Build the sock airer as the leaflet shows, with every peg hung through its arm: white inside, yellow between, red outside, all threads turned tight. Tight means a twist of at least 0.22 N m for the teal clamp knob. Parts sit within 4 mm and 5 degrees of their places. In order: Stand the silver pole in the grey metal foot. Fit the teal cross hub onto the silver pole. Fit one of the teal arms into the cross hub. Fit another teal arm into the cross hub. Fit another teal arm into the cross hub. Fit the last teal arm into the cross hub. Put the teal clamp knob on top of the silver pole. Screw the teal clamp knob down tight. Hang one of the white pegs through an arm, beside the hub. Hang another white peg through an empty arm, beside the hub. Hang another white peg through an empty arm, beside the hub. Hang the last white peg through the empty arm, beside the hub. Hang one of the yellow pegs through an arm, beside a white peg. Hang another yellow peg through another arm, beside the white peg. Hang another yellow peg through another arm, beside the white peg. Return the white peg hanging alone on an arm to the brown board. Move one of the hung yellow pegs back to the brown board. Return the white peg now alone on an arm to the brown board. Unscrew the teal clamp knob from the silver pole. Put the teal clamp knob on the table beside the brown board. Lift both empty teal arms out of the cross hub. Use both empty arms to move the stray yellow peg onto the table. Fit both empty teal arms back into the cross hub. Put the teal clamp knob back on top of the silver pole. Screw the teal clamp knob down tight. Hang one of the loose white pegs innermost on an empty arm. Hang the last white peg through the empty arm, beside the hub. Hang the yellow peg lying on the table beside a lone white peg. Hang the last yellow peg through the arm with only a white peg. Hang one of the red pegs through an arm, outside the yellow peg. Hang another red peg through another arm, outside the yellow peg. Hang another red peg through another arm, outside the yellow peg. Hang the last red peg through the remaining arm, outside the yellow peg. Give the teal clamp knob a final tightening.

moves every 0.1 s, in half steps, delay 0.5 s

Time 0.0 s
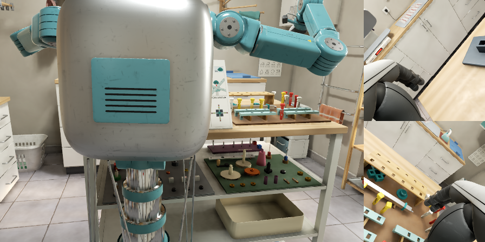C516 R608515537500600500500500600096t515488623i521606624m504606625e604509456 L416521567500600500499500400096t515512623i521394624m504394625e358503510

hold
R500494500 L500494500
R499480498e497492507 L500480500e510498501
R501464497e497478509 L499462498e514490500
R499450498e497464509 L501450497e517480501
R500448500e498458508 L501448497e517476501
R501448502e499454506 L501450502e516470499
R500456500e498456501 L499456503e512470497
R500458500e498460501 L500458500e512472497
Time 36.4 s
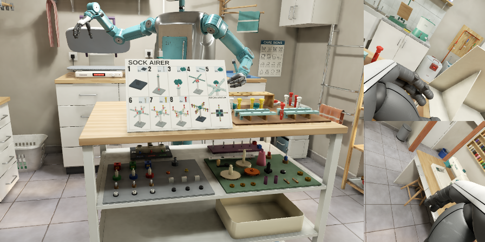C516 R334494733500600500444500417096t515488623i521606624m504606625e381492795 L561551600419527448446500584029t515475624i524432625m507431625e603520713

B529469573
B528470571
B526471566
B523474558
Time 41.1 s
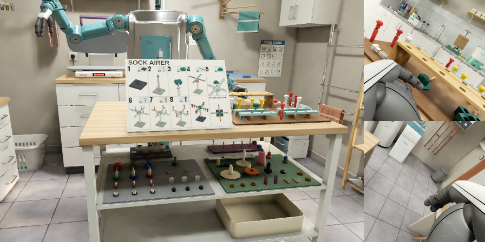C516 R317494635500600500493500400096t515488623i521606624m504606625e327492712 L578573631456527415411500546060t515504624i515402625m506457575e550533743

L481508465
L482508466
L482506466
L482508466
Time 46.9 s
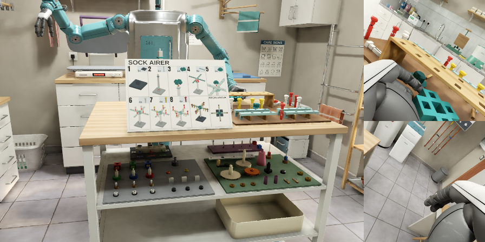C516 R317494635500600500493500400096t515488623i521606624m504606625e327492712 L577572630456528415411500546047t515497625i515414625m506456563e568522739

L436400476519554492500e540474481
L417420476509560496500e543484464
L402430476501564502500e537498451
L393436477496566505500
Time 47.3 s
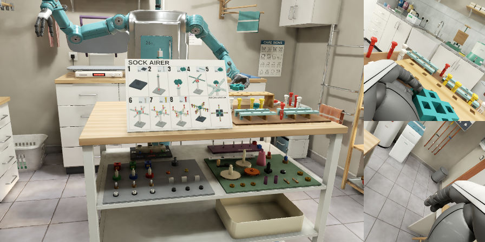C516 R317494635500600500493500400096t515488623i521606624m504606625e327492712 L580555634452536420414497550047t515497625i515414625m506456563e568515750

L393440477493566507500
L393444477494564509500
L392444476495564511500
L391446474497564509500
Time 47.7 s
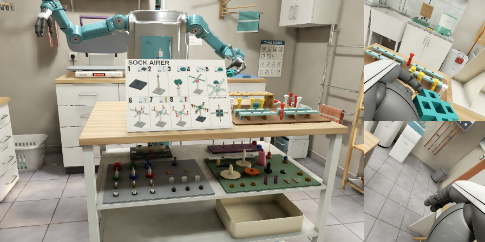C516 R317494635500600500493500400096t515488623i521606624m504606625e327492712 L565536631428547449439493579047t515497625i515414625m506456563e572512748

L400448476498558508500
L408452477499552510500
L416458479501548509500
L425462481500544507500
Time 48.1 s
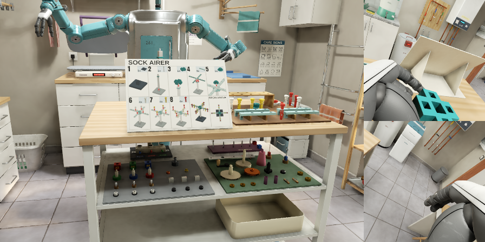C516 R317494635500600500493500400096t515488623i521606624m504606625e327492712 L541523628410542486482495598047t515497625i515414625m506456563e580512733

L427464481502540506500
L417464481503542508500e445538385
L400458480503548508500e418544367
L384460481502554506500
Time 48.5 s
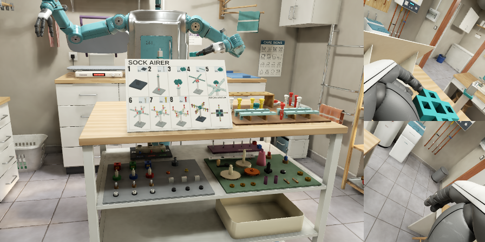C516 R317494635500600500493500400096t515488623i521606624m504606625e327492712 L520513625410536524524496597047t515497625i515414625m506456563e587508709

L375468485502552506500
L376480494501546504500
L386494502499536503500
L402506505501526502500
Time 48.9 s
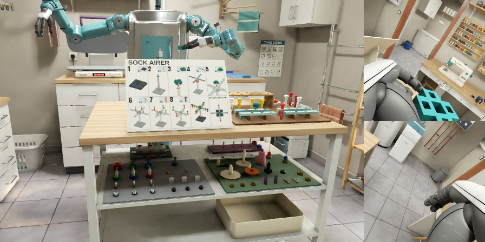C516 R317494635500600500493500400096t515488623i521606624m504606625e327492712 L504505623421531552554497584047t515497625i515414625m506456563e582510686

L422514506501516502500
L444514506498510501500
L464512507
L481508503
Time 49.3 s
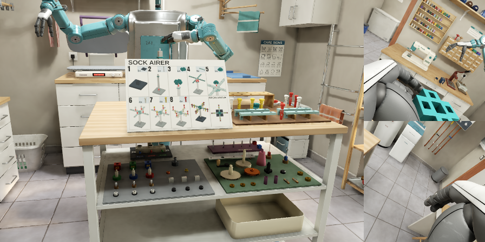C516 R317494635500600500493500400096t515488623i521606624m504606625e327492712 L479499622444528578581499559047t515497625i515414625m506456563e559514659

L491504501500500500500
hold
L500500500
hold
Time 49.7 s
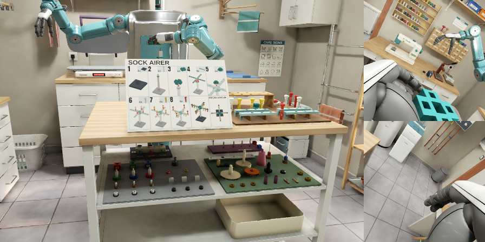C516 R317494635500600500493500400096t515488623i521606624m504606625e327492712 L465501623454528584588499548047t515497625i515414625m506456563e545515651

L502500499
L511502491
L520502477501498502500
L532504462503496501500
L539504454503496501500
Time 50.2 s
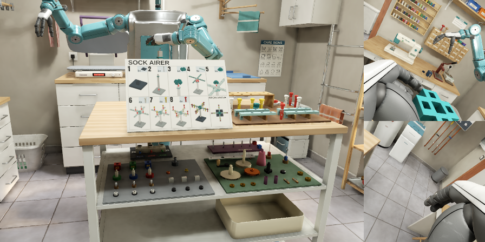C516 R317494635500600500493500400096t515488623i521606624m504606625e327492712 L463502624454528584588499548047t515497625i515414625m506456563e543515650

L537506458503498501500
L528510469501498502500
L513514484
L504518495
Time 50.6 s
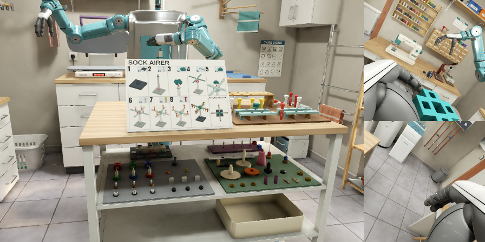C516 R317494635500600500493500400096t515488623i521606624m504606625e327492712 L465502620453527584587500549047t515497625i515414625m506456563e543515650

L500520500
L500518500
L500514500
L500510500
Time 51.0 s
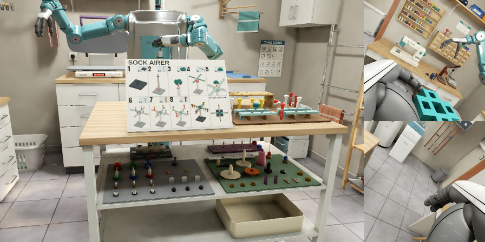C516 R317494635500600500493500400096t515488623i521606624m504606625e327492712 L472504613451525583586500551047t515497625i515414625m506456563e543512648

L498506501
hold
L500500500
hold
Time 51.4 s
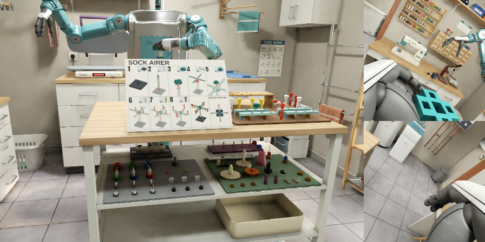C516 R317494635500600500493500400096t515488623i521606624m504606625e327492712 L472508612451525583586500551047t515497625i515414625m506456563e543513648

hold
L500516500
L500532500
L500534500
L500524500
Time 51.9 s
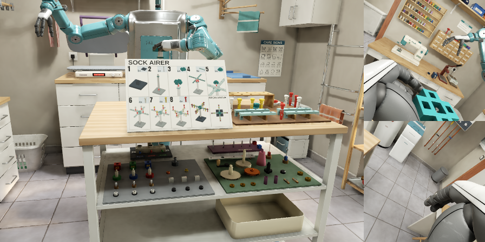C516 R317494635500600500493500400096t515488623i521606624m504606625e327492712 L472509612451525583586500551047t515497625i515414625m506456563e543514649

L500514500
hold
hold
hold
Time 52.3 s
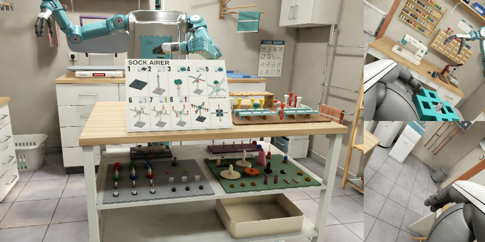C516 R317494635500600500493500400096t515488623i521606624m504606625e327492712 L472513612451525583586500551047t515497625i515414625m506456563e542515649

Lt500491500i501508500
Lt500501500i500501500
Li500499500
Lt500502500i500499500
Lt500501500i500498500
Lt500502500i500497500
Lt500507500i500490500m500501504
Lt500506500m500501507
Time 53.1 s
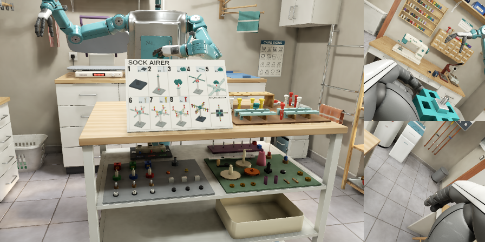C516 R317494635500600500493500400096t515488623i521606624m504606625e327492712 L472516612451525583586500551049t515498624i515413625m506456563e542515650

Lt500503500i500494500m500501507
Lm500500506
Lm500500504
Lm500499503
hold
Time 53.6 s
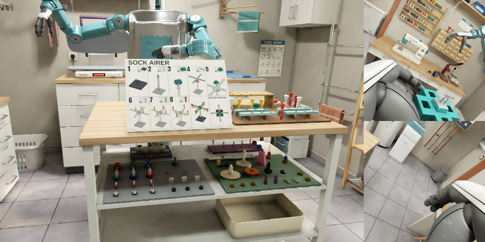C516 R317494635500600500493500400096t515488623i521606624m504606625e327492712 L472516612451525583586500551058t515504624i515405626m506456565e542515650

hold
L506486491
L515470480
L533454466496492498500
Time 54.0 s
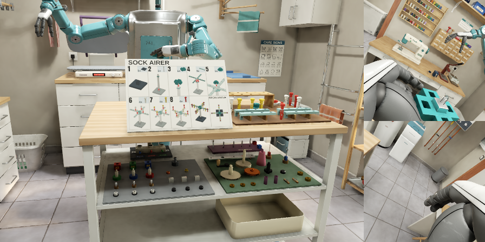C516 R317494635500600500493500400096t515488623i521606624m504606625e327492712 L472516612451525583586500551060t515505624i515401625m506457573e542515650

L550446464490482492500
L577456478480466485500e588476528
L599474496473452477500
L615492510471444471500
L622504513473444467500
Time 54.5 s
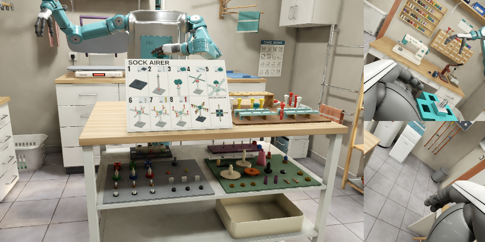C516 R317494635500600500493500400096t515488623i521606624m504606625e327492712 L474513610451525583586500551061t515505624i515401626m506456574e542513648

L624514509478448467500
L623524507482454469500
L623532507488458472500
L620538506491462472500
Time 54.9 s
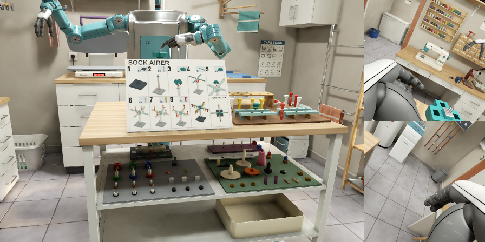C516 R317494635500600500493500400096t515488623i521606624m504606625e327492712 L488505605437541566572499569061t515505624i515401626m506456574e558509654

L614540505492466474500
L609542504496468476500e545392574
L594538504498472479500
L580532501498476479500
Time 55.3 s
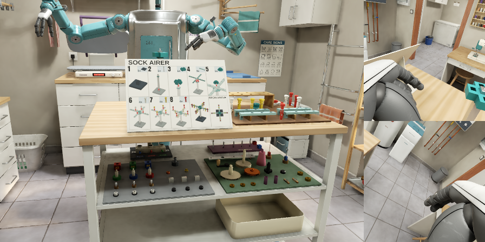C516 R317494635500600500493500400096t515488623i521606624m504606625e327492712 L514508605431566531540500592061t515505624i515401626m506456574e582502676

L575530500498478479500
L594532500500472478500
L609540504502468477500
L616544504502464474500
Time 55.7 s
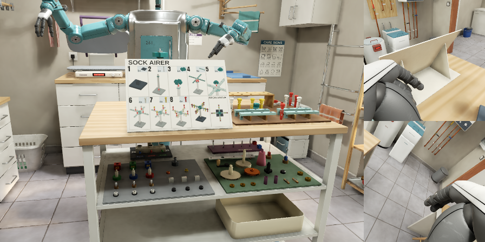C516 R317494635500600500493500400096t515488623i521606624m504606625e327492712 L539517606439579509515500599061t515505624i515402626m506456574e593486694

L618546503505464472500
L616546501508464473500
L616546501508464473500
L616546501509464474500
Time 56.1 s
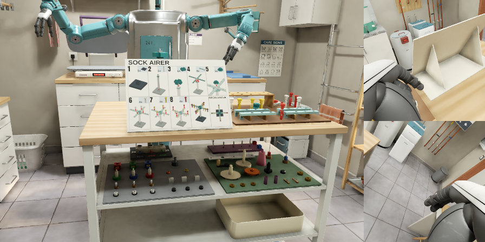C516 R317494635500600500493500400096t515488623i521606624m504606625e327492712 L557524605450587499497500600061t515505624i515402626m506456574e594460697

L614546498510466476500
L609544497512468478500
L602542497512468478500
L587534497511472481500
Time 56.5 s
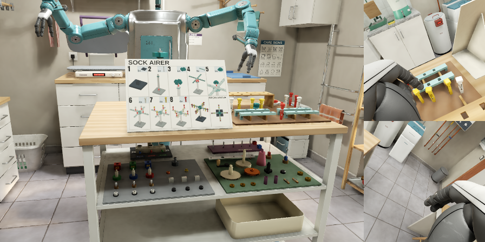C516 R317494635500600500493500400096t515488623i521606624m504606625e327492712 L582534606469595491471499596061t515505624i515402626m506456574e591450694

L570528497510478486500
L552522499508484490500
L536516500506488494500
L519508499
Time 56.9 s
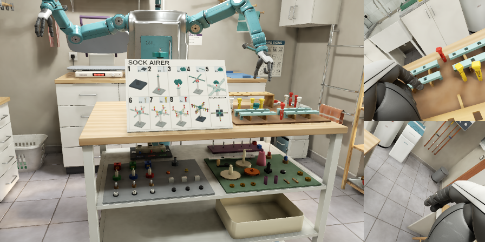C516 R317494635500600500493500400096t515488623i521606624m504606625e327492712 L607543606487599493448499586061t515505624i515402626m506456574e583444676

L507504500501498497500
hold
hold
hold
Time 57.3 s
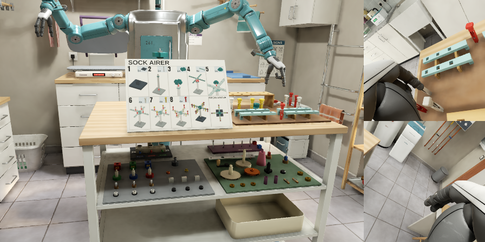C516 R317494635500600500493500400096t515488623i521606624m504606625e327492712 L622549606498600499435500576061t515505624i515402626m506456574e578450666

B499502495
B497508485
B494515471
B491521457
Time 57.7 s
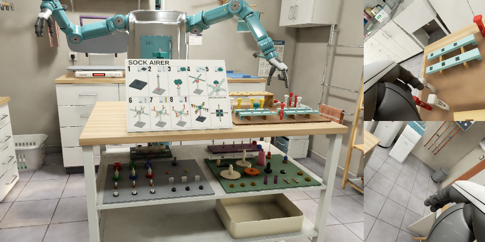C516 R317494635500600500493500400096t515488623i521606624m504606625e327492712 L625551606500600500433500574061t515505624i515402626m506456574e578452664

B488526446
B487531438
B486534432
B486536428
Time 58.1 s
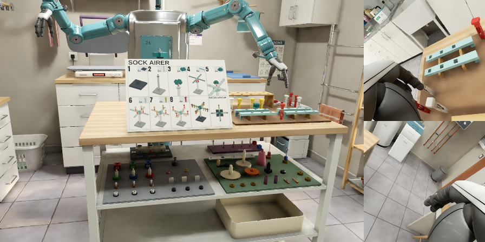C516 R316495638500600500491500400096t515488623i521606624m504606625e328492715 L624550603500600500435500576061t515505624i515402626m506456574e578451662

B486536427
B486535429
B487532435
B489528443
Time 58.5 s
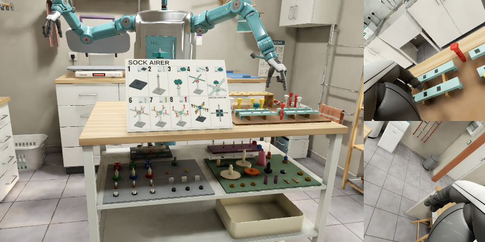C516 R316494665500600500476500403096t515488623i521606624m504606625e341492740 L615550583500600500447500585061t515505624i515402626m506456574e579451648

B491523452
B493517464
B495511477
L498498501
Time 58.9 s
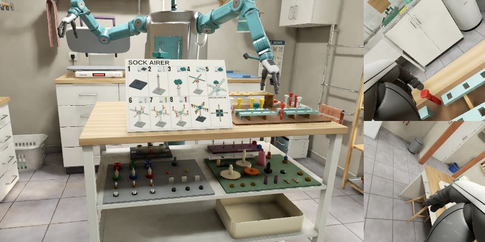C516 R324494703500600500455500411096t515488623i521606624m504606625e364492770 L597551557500600500467500594061t515505624i515402626m506456574e576451628

hold
hold
hold
hold
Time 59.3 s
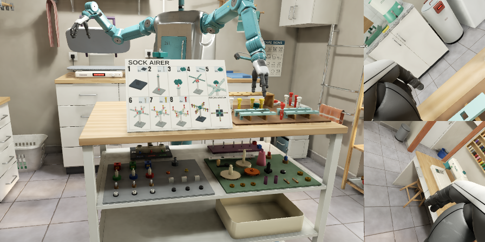C516 R334494727500600500442500418096t515488623i521606624m504606625e383492787 L582551541500600500482500598061t515505624i515402626m506456574e571451616

hold
hold
hold
hold
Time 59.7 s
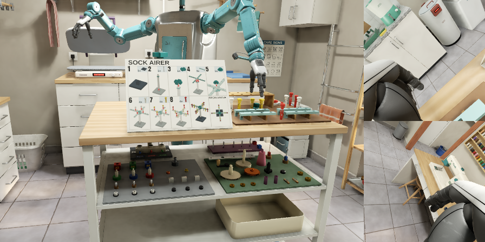C516 R334495729500600500441500419096t515488623i521606624m504606625e385492789 L579550540500600500483500599061t515505624i515402626m506456574e571451614

hold
Le508502502
Le518504505
Le531506510
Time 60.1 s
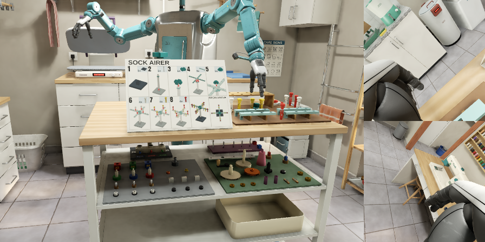C516 R335494729500600500441500419096t515488623i521606624m504606625e385492789 L580550540500600500483500599061t515505624i515402626m506456574e571451614

Le546514515
Le557522520
Le563530525
Le560538525
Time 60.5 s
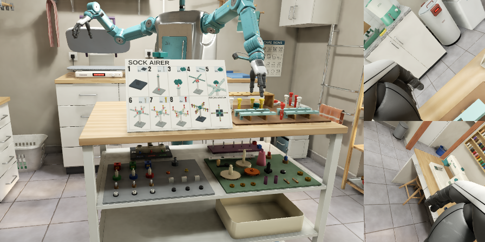C516 R335494729500600500441500419096t515488623i521606624m504606625e385492789 L580551540500600500483500599061t515505624i515402626m506456574e571451615

Le556544525
Le544540523
hold
hold
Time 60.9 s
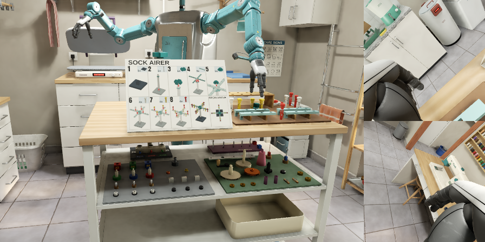C516 R335494729500600500441500419096t515488623i521606624m504606625e385492789 L580550540500600500483500599061t515505624i515402626m506456574e580454618

hold
hold
Lt500501500i501499500m500500505
Lt500503500i504496500m499499521
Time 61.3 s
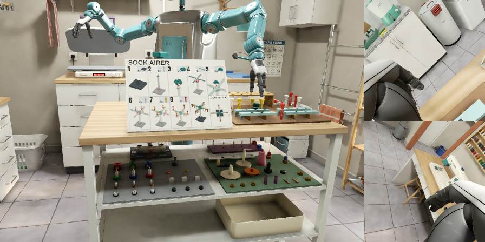C516 R335494729500600500441500419096t515488623i521606624m504606625e385492789 L580550540500600500483500599061t515505624i515402626m506456574e591462623

Lt500506499i507494499m498478542
Lt500506499i507494499m499445545
Li505496499m501446530
Lm502458509
Li501500500m502481500
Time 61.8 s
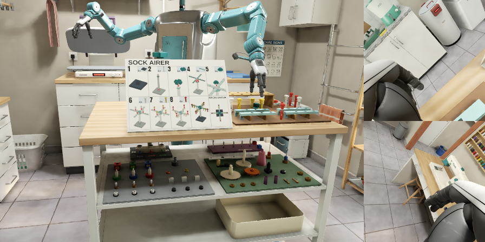C516 R335494729500600500441500419096t515488623i521606624m504606625e385492789 L580550540500600500483500599061t515505624i515401625m506456575e592463623

hold
hold
L515496504501500497500t500493501i500503501m500503500
L533490507t500488501i500508501m500509500
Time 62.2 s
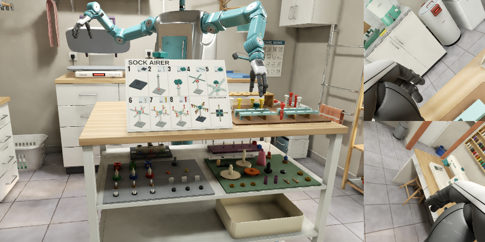C516 R335494729500600500441500419096t515488623i521606624m504606625e385492789 L580550540500600500483500599093t515511623i523394624m505413625e592463623

L559488513501500494500t500485501i500511501m500512500
L582490518501498490500t500487500i500512500m500512500
L597500522503498486500t500488500i500511500m500512500e528504527
L608510524504500485500t500487500i500511500m500512500e509484513
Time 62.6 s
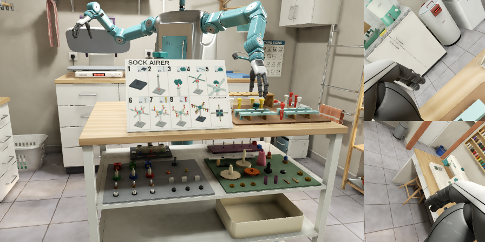C516 R335494729500600500441500419096t515488623i521606624m504606625e385492789 L580550540500600500483500599096t515512623i524394624m507394625e592463623

L612520524503500483500t500484500i500511500m500512500
L610532525503498483500t500487500i500511500m500512500
L599542523503498483500i500511500m500512500
L584546518503498486500t500498500i500510500m500505500
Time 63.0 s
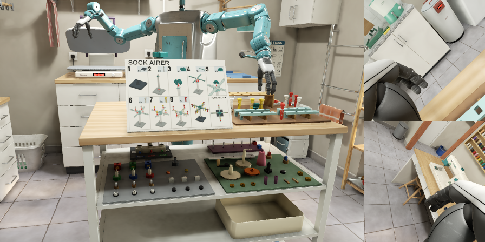C516 R335494729500600500441500419096t515488623i521606624m504606625e385492789 L591548543505600500483501598076t515497624i524406626m507406625e599466629

L567542513502498489500t500499500i500505500m500505500
L551534512501500490500i500501500m500502500
L536524507500500493500t500494499i500502499m500505499
L523516506t500499500i500502500m500501500
